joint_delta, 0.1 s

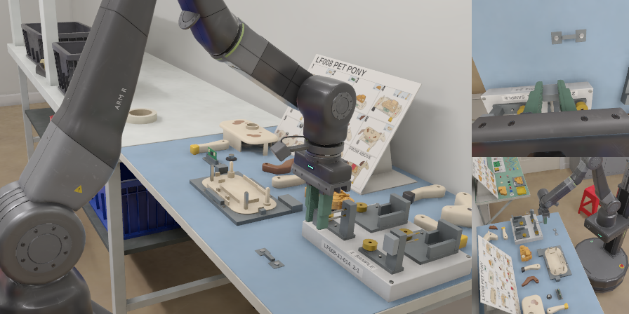R joints 17 35 87 0 58 5, 502 -207 91, 0 0 -100, 38 93 0, 23. Torso joints 368. Base. Camera -289 -642 545, 73 58 -36, 63 -77 3

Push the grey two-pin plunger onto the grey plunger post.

R501506491500503499490 B500500500
